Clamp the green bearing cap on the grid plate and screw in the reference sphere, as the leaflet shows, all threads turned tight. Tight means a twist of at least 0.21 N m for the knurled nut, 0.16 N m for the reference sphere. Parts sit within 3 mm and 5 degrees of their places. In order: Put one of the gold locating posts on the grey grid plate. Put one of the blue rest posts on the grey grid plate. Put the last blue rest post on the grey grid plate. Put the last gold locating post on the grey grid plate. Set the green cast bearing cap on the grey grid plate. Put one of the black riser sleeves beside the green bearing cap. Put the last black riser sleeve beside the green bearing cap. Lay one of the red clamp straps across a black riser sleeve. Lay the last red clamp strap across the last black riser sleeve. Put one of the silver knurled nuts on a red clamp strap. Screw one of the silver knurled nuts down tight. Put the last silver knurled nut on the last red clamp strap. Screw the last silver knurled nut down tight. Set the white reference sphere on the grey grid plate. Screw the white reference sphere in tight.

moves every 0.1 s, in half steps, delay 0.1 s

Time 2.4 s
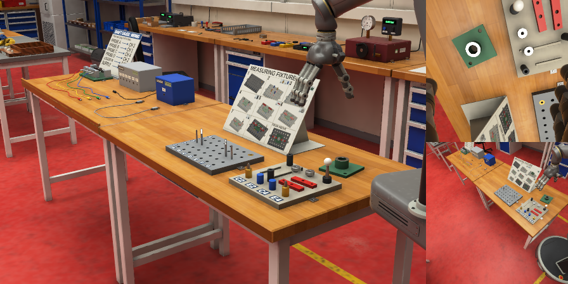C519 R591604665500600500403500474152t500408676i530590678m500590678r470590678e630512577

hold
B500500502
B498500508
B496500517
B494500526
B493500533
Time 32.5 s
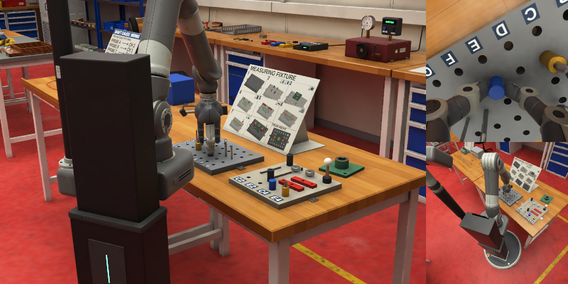C519 R498657699501600501497499600019t500477676i530596676m500519679r470595676e471514638

R500464497t500497499m500503499
R502450493t500493500i500508496m500509500r500508496
R515446474500504500500t500489500i500517490m500513500r500516492
R529452451498508501500i500520487r500521488
R547462423498514501500i500516489r500519488
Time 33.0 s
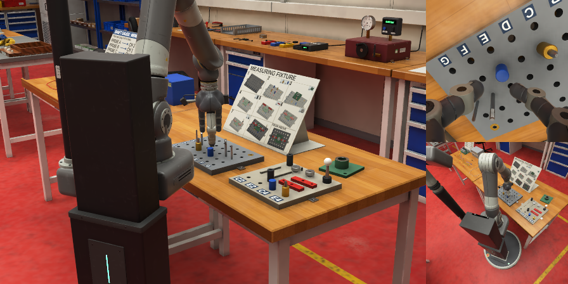C519 R501645693501600501500499600041t500467676i530610668m500531678r470610668e468509627

R560474404498520501500i500512491r500513490
R565486394498524501500i500508494r500508494
R565496391497524500500i500505496r500504496
R565502391497524500500
R566504390497524500500i500501499
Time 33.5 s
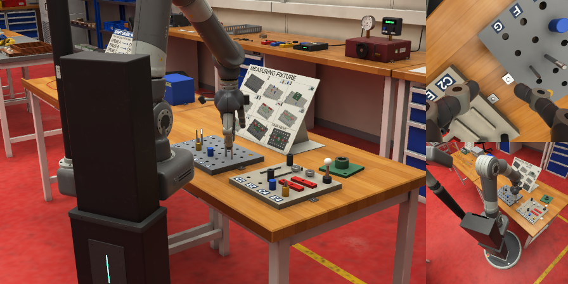C519 R519641665501600501521499598046t500464676i530624658m500533678r470623658e467505612

R566508390498524501500r500501499
R565512391500526500500i500501499
R565516391499524498500
R563518393497522500500
R558520405497520500500
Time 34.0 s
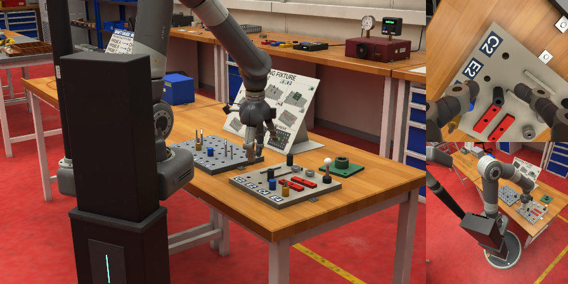C519 R536644634500600501543499590046t500464676i530625657m500533678r470624657e471506608

R550520420497516500500
R534520444499510498500
R519516470499504498500
R508510488
hold
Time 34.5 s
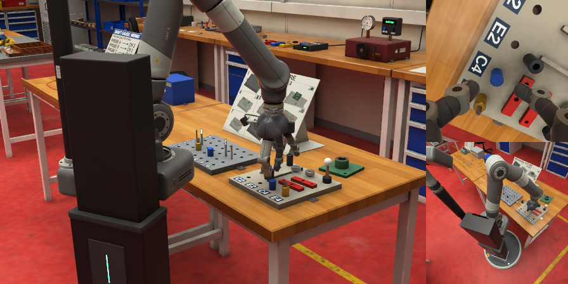C519 R545649621500600501550500587046t500464676i530625657m500533678r470624657e478507610

R500500500
hold
R500502500t500504500m500495500
R500514500t500505500
R500528500m500495500
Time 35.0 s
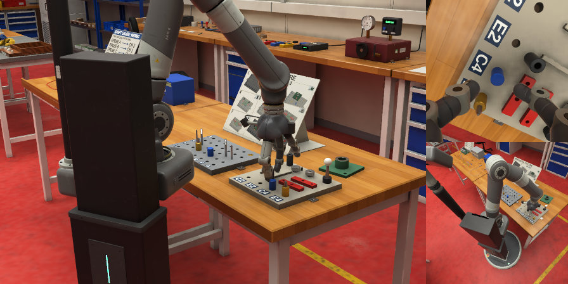C519 R545649621500600500550500587042t500466676i530625657m500531678r470624657e479507610

R500534500t500505500m500495500
R498534501t500505500m500495500
R500526500t500505500m500495500
R500516500t500505500m500495500
Rt500505500m500495500
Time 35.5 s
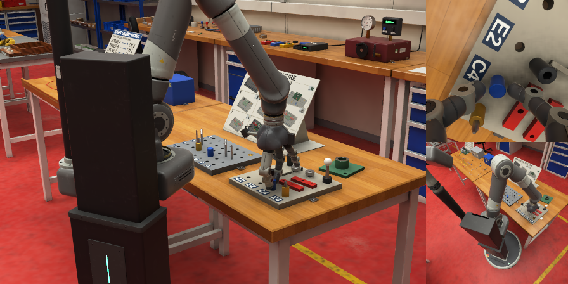C519 R545658621500600500550500587026t500474676i530625657m500523678r470624657e485510614

R500502500499502498500t500504500m500495500
R500500500t500504500m500494500
R500500500500500500500t500504500m500499500
Rt500502499i500499501m500495498
Rt500508497i500494505m500486494r500496504
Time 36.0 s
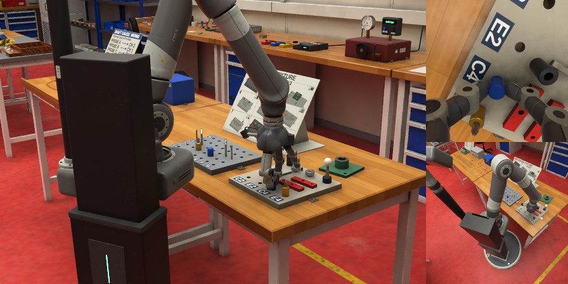C519 R545658621500600500550500586019t500478676i530625657m500520679r470624657e485510615

R500498500t500513495i500493506m500477490r500493506
R500494500t500514495i500492506m500477490r500492506
R500490500t500515494i500492506m500477490r500492506
R500488500i500492506r500492506
R500484500i500492505r500492505
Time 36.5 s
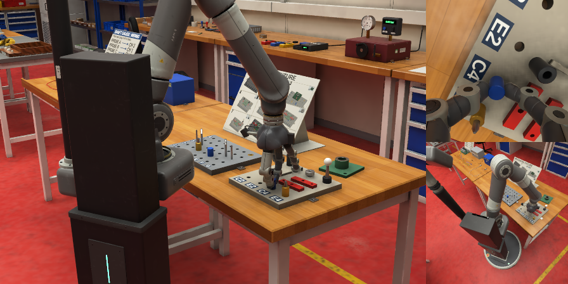C519 R545657621500600500550500586016t500479675i530613666m500518678r470614666e484509614

R500482500i500492505r500492505
R500482500i500492505r500492505
R498482501i500492505r500492505
R497474505i500492505r500492505
R495464515i500494503r500492504
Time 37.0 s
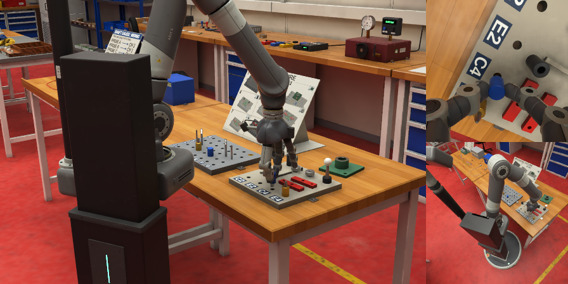C519 R544651622500600500550500586016t500479675i530601674m500518678r470601673e479508611

R484462540
R475464566
R465466591i500498501r500498501
R458468607
R457472613
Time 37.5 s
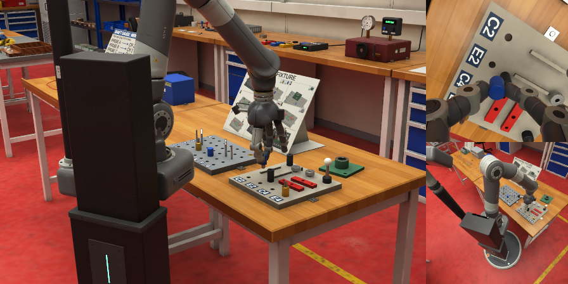C519 R538642638501600500551500586016t500479675i530596676m500518678r470595676e472506609

R457476616
R456478617501502502500
R454482616
R454486616
R457490616
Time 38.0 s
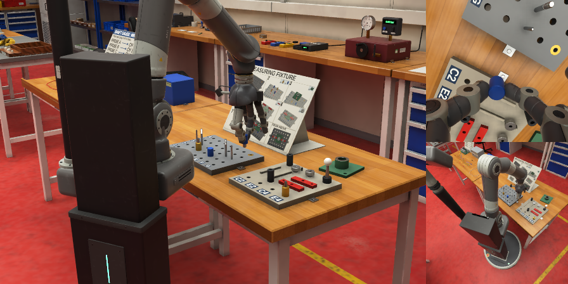C519 R524636674501600499551500586016t500479675i530595676m500518678r470595677e469507618

R457494616
R456498617
R456504617
R457512616
R457526613
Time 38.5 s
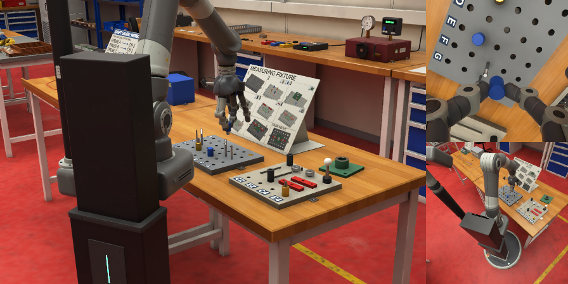C519 R512636706500600499551501586016t500479675i530595676m500518678r470595677e471513635

R461540605
R470554581503502500500
R480562554
R491550529
R498534510
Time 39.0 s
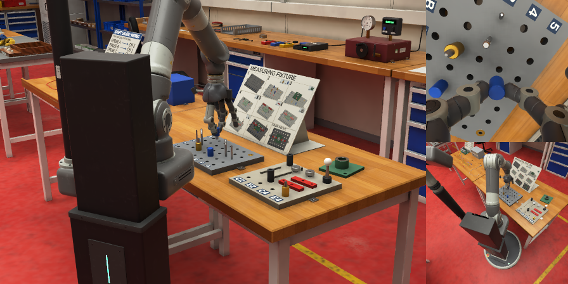C519 R505650726500600499552501585016t500479675i530595676m500518678r470595677e473523653

R503516500
R503504497
hold
hold
R499502498
R499506498500500497500
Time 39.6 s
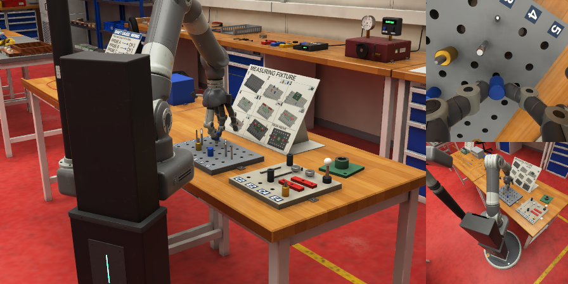C519 R505652726500600500552500585016t500479675i530595676m500518678r470595677e474524654

R499514498
R500518500
R500518500
R500514500
R500510500
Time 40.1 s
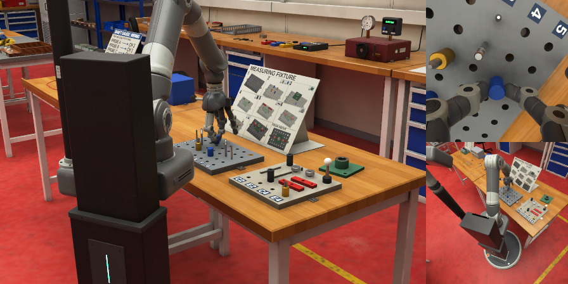C519 R505656726501600500552499585016t500479675i530595676m500518678r470595677e473525655

R500508500
hold
hold
R500500500
hold
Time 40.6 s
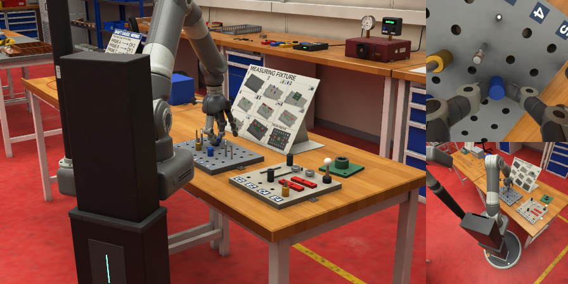C519 R505658726501600500552499585016t500479675i530595676m500518678r470595677e474526656

Rt500511496i500499500m500483493
R500498500t500504499i500499500m500494498
R500496500t500499500i500501500m500501500
R500490500t500498500i500501500m500502500
R502480499t500497500m500502500
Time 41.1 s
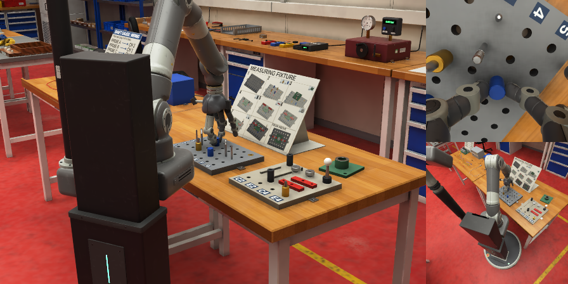C519 R505657726501600500552499585019t500478675i530596676m500520678r470595677e474525656

R500460497t500496500m500503500
R503446492t500487500i500514492m500512500r500515492
R512442468t500489500i500521487r500519489
R526448438i500520487r500519489
R540460408i500515489r500516489
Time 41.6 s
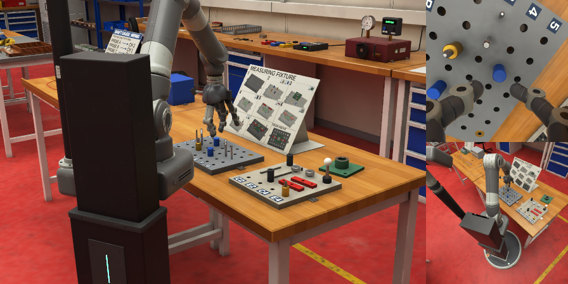C519 R507645721502600501552499585041t500467676i530611668m500531678r470609669e472518645

R547472386i500510492r500511491
R550482378m500501500r500507494
R551490375i500503497
R552496376r500502498
R552500376i500501499r500501499
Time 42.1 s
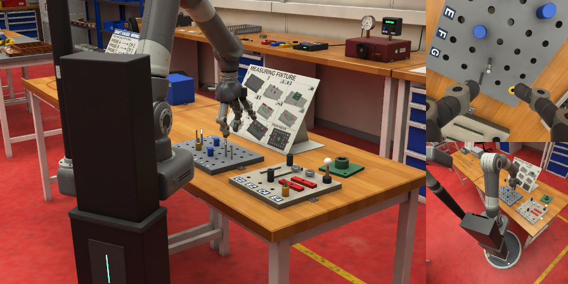C519 R520639689501600501552498585045t500465676i530623658m500533678r470624658e472509624

R552504376
R551506375
R551508375
R551510375497500503500
R552512376
